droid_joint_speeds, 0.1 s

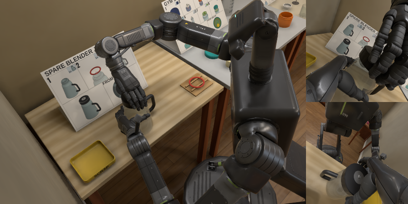R joints 103 24 -84 74 130 -96 -83, 472 -62 186, 0 0 -100, -75 66 0, 96, tips 15 -20 119, 21 114 119, 4 112 122, -13 112 118, -28 110 98. L joints 46 32 -50 110 62 -35 66, 478 -50 101, -19 -91 -37, -98 20 0, 96, tips 15 14 122, 22 -108 123, 4 -105 125, -12 -105 122, -28 -100 104. Torso joints 207. Base. Camera 233 613 940, 16 -65 -75, -99 -15 -8

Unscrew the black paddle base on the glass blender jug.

[0.27, 0.62, -0.33, 1.00, -0.42, 1.47, 2.07, 0.00, 0.000, 0.000, 0.000, 0.000, 0.000, 0.000, 0.000, 0.000, 0.000, 0.000, 0.000, 0.000, 0.000, 0.000, 0.000, 0.01, 0.00, 0.01, 0.01, 0.00, -0.01, 0.01, 0.06, 0.000, 0.000, 0.000, 0.000, 0.000, 0.000, 0.000, 0.000, 0.000, 0.000, 0.000, 0.000, 0.000, 0.000, 0.000, -0.004, 0.000, 0.000, 0.00]
